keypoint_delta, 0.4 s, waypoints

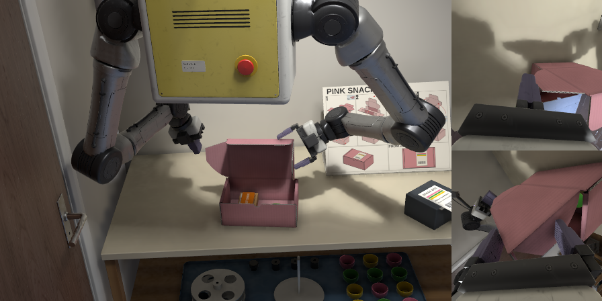R 133 837 1489, -88 47 -4, 45 82 -35, 94. L -153 841 1555, 33 93 17, 92 -29 -25, 0. Base. Camera 1028, -4 48 87, 100 7 0

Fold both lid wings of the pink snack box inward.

R499506498502505499499497500 L506501495504498498496501501 B500500500
